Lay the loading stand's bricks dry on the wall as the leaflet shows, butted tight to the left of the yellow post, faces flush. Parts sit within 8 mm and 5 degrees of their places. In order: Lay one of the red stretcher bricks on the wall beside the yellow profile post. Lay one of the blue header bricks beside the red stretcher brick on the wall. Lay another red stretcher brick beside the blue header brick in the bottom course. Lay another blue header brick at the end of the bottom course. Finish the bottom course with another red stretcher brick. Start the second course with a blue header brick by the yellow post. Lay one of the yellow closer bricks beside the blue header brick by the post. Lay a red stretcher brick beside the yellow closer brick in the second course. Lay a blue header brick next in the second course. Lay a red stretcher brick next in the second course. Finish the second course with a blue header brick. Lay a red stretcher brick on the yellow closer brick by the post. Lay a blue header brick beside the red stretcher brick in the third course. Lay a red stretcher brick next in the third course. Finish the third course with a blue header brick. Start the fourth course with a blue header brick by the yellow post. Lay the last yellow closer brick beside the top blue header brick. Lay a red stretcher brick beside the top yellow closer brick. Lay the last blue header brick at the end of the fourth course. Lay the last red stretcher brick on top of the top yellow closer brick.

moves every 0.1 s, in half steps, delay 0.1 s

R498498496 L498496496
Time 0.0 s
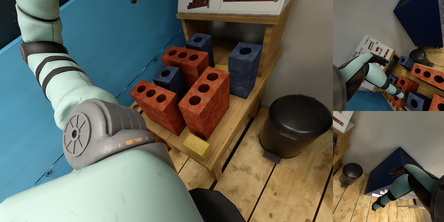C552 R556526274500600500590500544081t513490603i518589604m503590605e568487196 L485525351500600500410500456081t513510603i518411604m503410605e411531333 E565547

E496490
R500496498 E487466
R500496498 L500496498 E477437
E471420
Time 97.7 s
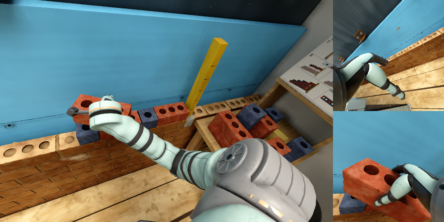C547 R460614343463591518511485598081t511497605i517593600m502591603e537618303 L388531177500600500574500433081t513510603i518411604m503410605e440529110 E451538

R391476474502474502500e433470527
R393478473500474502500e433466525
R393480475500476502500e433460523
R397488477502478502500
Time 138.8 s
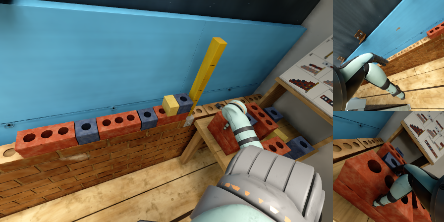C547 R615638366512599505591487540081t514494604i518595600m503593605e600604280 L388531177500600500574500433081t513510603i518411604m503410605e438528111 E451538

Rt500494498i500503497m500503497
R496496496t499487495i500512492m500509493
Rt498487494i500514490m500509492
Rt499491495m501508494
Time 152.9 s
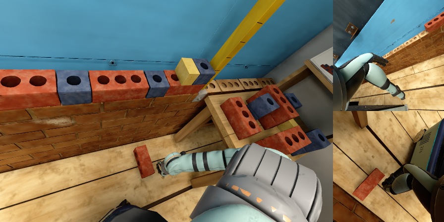C552 R566694299477576560527564429000t511535604i518541605m503545605e612589283 L404515164500600500571500429081t513510603i518411604m503410605e458515102 E451538

L500500500
hold
B503497500
B511487500
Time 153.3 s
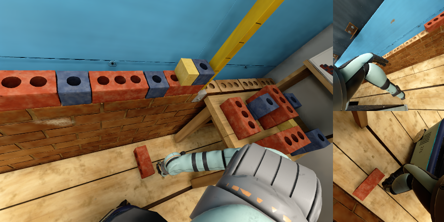C552 R566695299477577560527564429000t511535604i518541605m503545605e611590284 L403516164500600500571500429081t513510603i518411604m503410605e457515102 E451538

B521476500
B528467501
B531464501
B528467500
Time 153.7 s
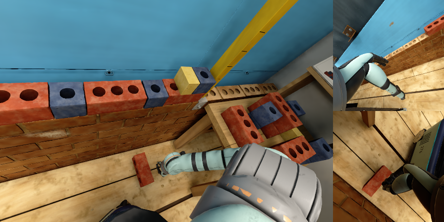C552 R566695299478577560527564428000t511535604i518541605m503545605e611590281 L403516164500600500571500429081t513510603i518411604m503410605e457515099 E451538

B521475500
R502494496 B511487500
hold
hold
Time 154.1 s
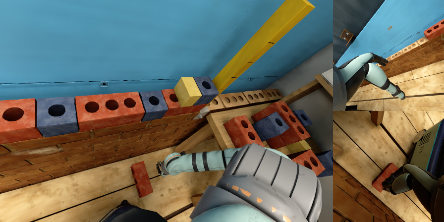C552 R566695298477577560527564428000t511535604i518541605m503545605e611589282 L403515163500600500571500429081t513510603i518411604m503410605e457515100 E451538

hold
hold
hold
Ri500499500
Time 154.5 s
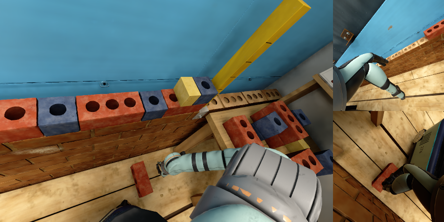C552 R566695299477577560527564428000t511535604i518541605m503545605e611590284 L403516164500600500571500429081t513510603i518411604m503410605e457515102 E451538

Rt501504499
hold
hold
R500502496
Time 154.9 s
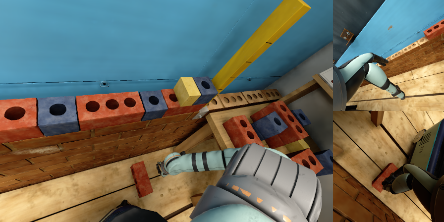C552 R566695299477577560527564428000t511536604i519542606m503545605e611590284 L403516164500600500571500429081t513510603i518411604m503410605e457515102 E451538

R499506492t501493502i501508502m500509502
R499510490t500464502i502533502m499537501
R499514488t500440491i501556493m500555492
R499514486502500500500t500442484i499558483m500554484
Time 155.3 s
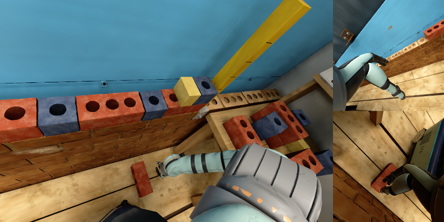C552 R566697297477577560527564428034t511517607i521561609m503567607e611591283 L403516164500600500571500429081t513510603i518411604m503410605e457515102 E451538

R497516486t500463483i498538484
R498518484t501484489i498518489m500514491
R496518482i499507493
R496520484502500502500i499505494m500501499
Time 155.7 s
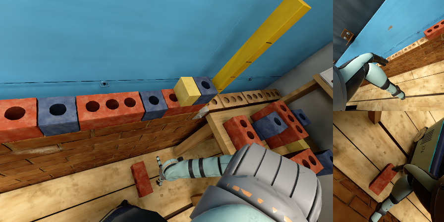C552 R566701294477576561527565429081t512469590i518606595m503610592e609594280 L403516164500600500571500429081t513510603i518411604m503410605e457515102 E451538

R498522482t501500499
R498522480
R496522480
R496522480
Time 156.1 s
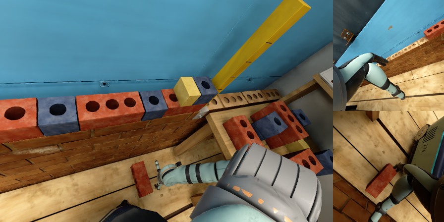C552 R565707290477575562527566430081t513469589i518610590m503610591e607598276 L403516164500600500571500429081t513510603i518411604m503410605e457515102 E451538

R498524480502500500500
R498524480
R496522480
R496522480
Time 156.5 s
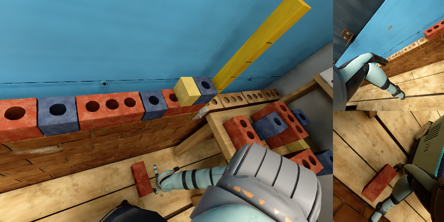C552 R565713286477575562527566430081t513469589i518610590m503610591e604602272 L403516164500600500571500429081t513510603i518411604m503410605e457515102 E451538

R496524480502500502500
R498522480
R498520480
R498520482
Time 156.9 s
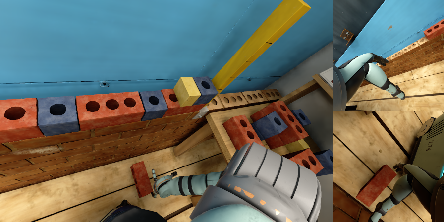C552 R564718282476574563526567431081t513469589i518610590m503610591e600606268 L403516164500600500571500429081t513510603i518411604m503410605e457515102 E451538

R498520484
R496518484502500500500
R498516484
R499514486
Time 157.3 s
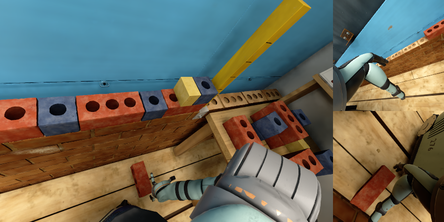C552 R564723278476573564526568432081t513469589i518610590m503610591e597609264 L403516164500600500571500429081t513510603i518411604m503410605e457515102 E451538

R497514488
R499512490
R499508490
hold
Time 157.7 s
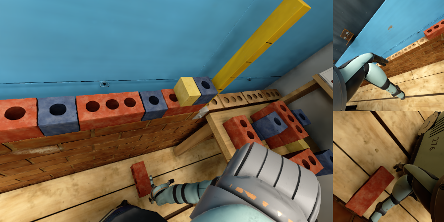C552 R564726276476573564526568432081t513469589i518610590m503610591e593611262 L403516164500600500571500429081t513510603i518411604m503410605e457515102 E451538

hold
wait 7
R500500502
hold
hold
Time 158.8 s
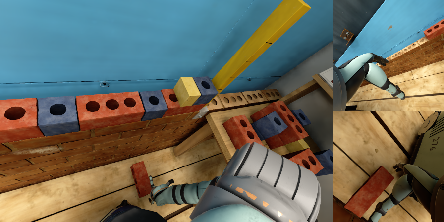C552 R564727276476573564526568432081t513469589i518610590m503610591e593611261 L403516164500600500571500429081t513510603i518411604m503410605e457515102 E451538

hold
R500514500500500502500
R502530502
R500534502
R498534504
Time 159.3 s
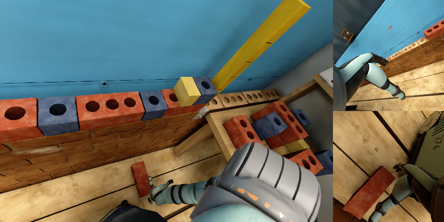C552 R564730276475573564526568432081t513469589i518610590m503610591e589613261 L403516164500600500571500429081t513510603i518411604m503410605e457515102 E451538

R499530506
R499524506
R499518506500500500500
R499514506
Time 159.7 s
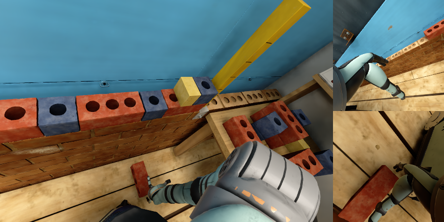C552 R563737277475573564526569432081t513469589i518610590m503610591e578618261 L403516164500600500571500429081t513510603i518411604m503410605e457515102 E451538

R499508508
R497502510
R497498510
R495498513
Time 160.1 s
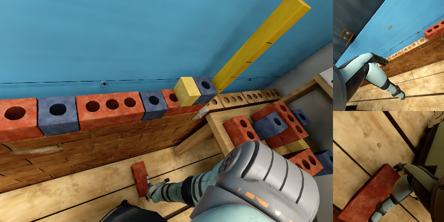C552 R563739279475573564526569432081t513469589i518610590m503610591e571619262 L403516164500600500571500429081t513510603i518411604m503410605e458515102 E451538

R493498515502500500500
R494496519
R492496523502500502500i500497502m500496502
R490496525504500502500m501494504
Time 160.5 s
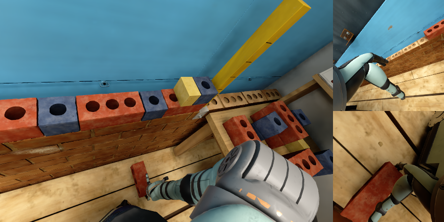C552 R562739281476573564526568432081t513469589i518614587m503615588e571619264 L403516164500600500571500429081t513510603i518411604m503410605e458515102 E451538

R489496529506500501500i500493506m501491506
R487496535i500490508m500489508
R486494538506500503500i500488509m500486509
R484492540508500503500i500486511m500484511
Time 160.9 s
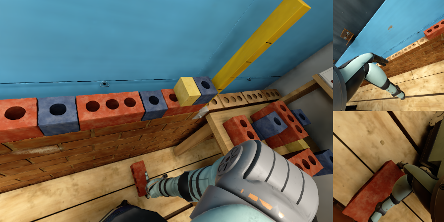C552 R561740284476573563527568432081t513469589i518618583m503619584e569619266 L403516164500600500571500430081t513510603i518411604m503410605e458515102 E451538

R485494536508500503500i499486510m500484510
R489494529508500503500m500487507
R490492525i499492505
R490494523m500490504
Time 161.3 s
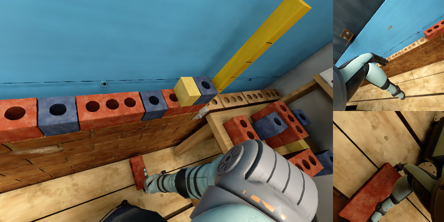C552 R558739290474571566526570434081t513469589i518608591m504609592e566619268 L403516164500600500571500429081t513510603i518411604m503410605e458515102 E451538

R492494519504502502500m500492503
R494494517i500495503
R495494515i500496502m500493502
R495494515i500497502m500494502
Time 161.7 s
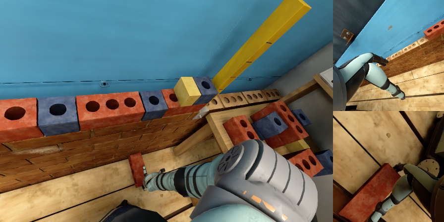C552 R556739292475570567525571434081t513469589i518607592m503608593e565619269 L403516164500600500571500429081t513510603i518411604m503410605e458515102 E451538

hold
Ri499497502m500494502
Rm500494502
Ri500497501m500495502
hold
R495496511504500502500i500498501
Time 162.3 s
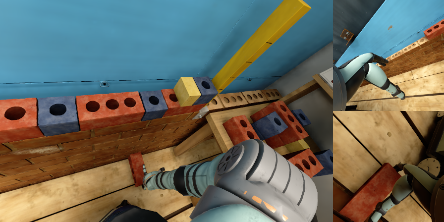C552 R556739293474570567525571435081t513469589i518609591m503609591e565619270 L403516164500600500571500429081t513510603i518411604m503410605e458515102 E451538

R495496513
R495496513
R495494513
R495492513
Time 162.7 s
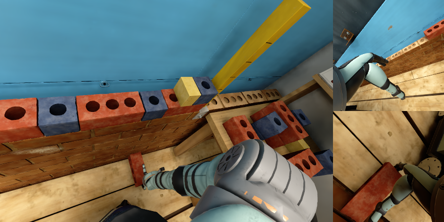C552 R556739294474570567525572435081t513469589i518611589m503612589e564620270 L403516164500600500571500429081t513510603i518411604m503410605e458515102 E451538

R495490513i499496504m500493505
R497488510504500502500i499495504m500492505
R497486508m500490506
R497484508i500493505
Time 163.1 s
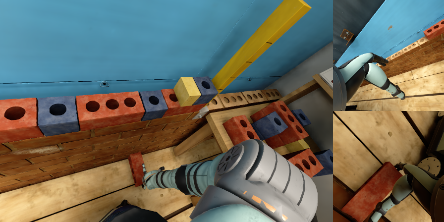C552 R555738294474570567525572435081t513469589i518613588m504614589e567619271 L403516164500600500571500429081t513510603i518411604m503410605e457515102 E451538

R497484508i500492506m500488506
R497482508
R499480508i500491506m500487506
R497480510504500502500m500487506
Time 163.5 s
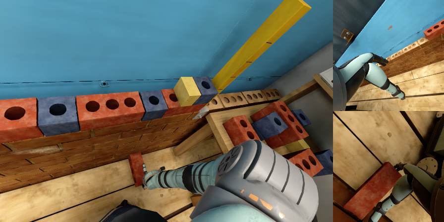C552 R555735294474569567525572435081t513469589i518612588m504613589e574617271 L403516164500600500571500429081t513510603i518411604m503410605e458515102 E451538

R497480510i500491506m500487506e524494494
R497478510i500491505m500487506
R499480510i500499501m500487506
R500480504i500505497m500501500
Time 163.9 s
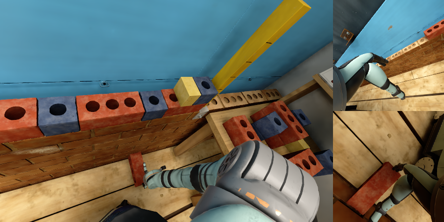C552 R555732295474569568525573436081t513469589i518604594m503605594e580616272 L403516164500600500571500429081t513510603i518411604m503410605e458515102 E451538

R502480502502500502500i500506496m500508496
R500482500i500504497m500509496
R500486500m500506497
R500490502
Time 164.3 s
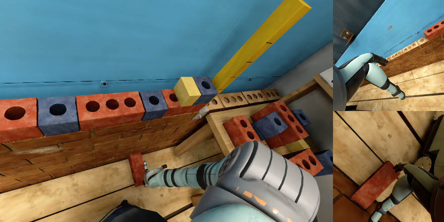C552 R554728295474568568524573437081t513469589i518609590m503608592e584614272 L403516164500600500571500429081t513510603i518411604m503410605e457515102 E451538

R500492502
hold
hold
hold
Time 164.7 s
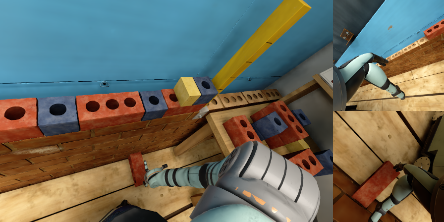C552 R555726296474568569524573437081t513469589i518609590m503611591e586613273 L403516164500600500571500429081t513510603i518411604m503410605e457515102 E451538

R499504490498500500500
R498512480496500498500
R500518476
R506522479
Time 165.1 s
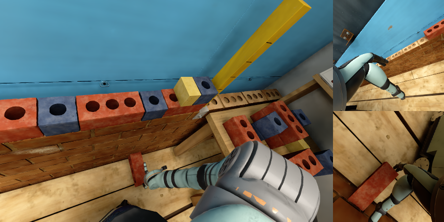C552 R555729293474569567525572436081t513469589i518610590m503611591e584614272 L403516164500600500571500429081t513510603i518411604m503410605e457515102 E451538

R505528485
R503530492
R500528498
R500522502
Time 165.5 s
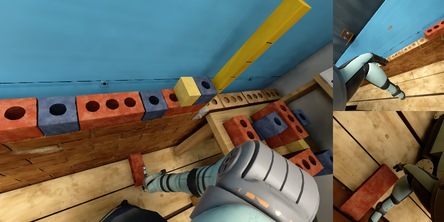C552 R556735290474569567525572436081t513469589i518610590m503611591e576617269 L403516164500600500571500429081t513510603i518411604m503410605e457515102 E451538

R500514504
R499508506
R497502506
R497500508
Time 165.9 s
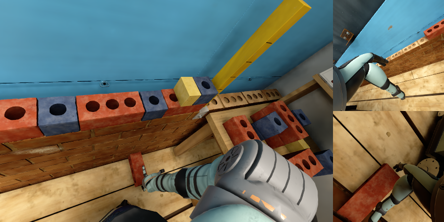C552 R555739292474569567525572436081t513469589i518610590m503611591e566619268 L403516164500600500571500429081t513510603i518411604m503410605e458515102 E451538

R499498506
R498498504
hold
hold
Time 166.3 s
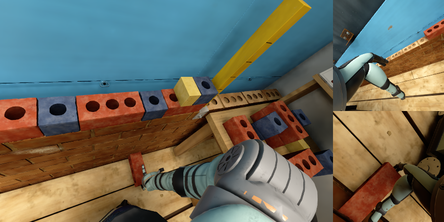C552 R555739293474569567525572435081t513469589i518610590m503611591e564620269 L403516164500600500571500429081t513510603i518411604m503410605e458515102 E451538

R498496504
R499496506
R499498506m500499501
R499498506m500498501
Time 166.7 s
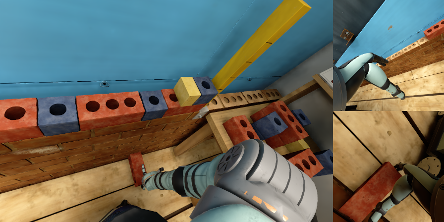C552 R555739293474569567525572435081t513469589i518611589m503613590e564620269 L403516164500600500571500429081t513510603i518411604m503410605e458515102 E451538

Rm500497502
hold
Rm500496502
Ri500497502
Ri500497503m500495503
R497494510
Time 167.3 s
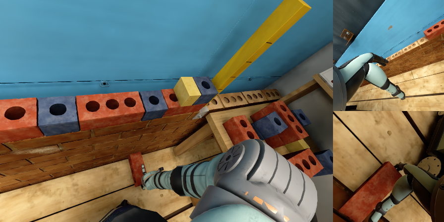C552 R555739293474570567525572435081t513469589i518611589m503612590e563620270 L403516164500600500571500429081t513510603i518411604m503410605e458515102 E451538

R497492514i500497503
Ri500496503m500494503
R497494512504500502500i500494504
Rm500492505
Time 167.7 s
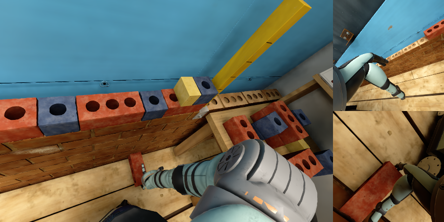C552 R554739294475570567525571435081t513469589i518613588m503614589e564619271 L403516164500600500571500429081t513510603i518411604m503410605e458515102 E451538

Ri500492505m500490505
Ri501491506m500489506
hold
R497494512i500491507m500488507
R496494517i500490507
R494494523m500487507
